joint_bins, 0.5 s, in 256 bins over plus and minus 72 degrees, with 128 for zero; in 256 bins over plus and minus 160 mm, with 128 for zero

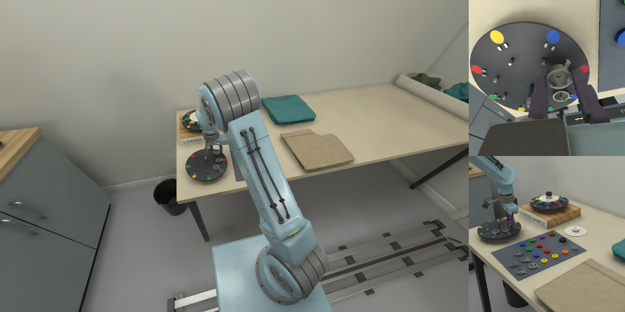R joints -25 36 -14 99 -3 53 2, 565 142 79, 0 0 -100, -17 -99 0, 30. Torso joints 453. Camera 17 167 639, 65 -15 -74, -23 -97 0

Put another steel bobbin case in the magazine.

127 131 128 123 128 130 129 0 128
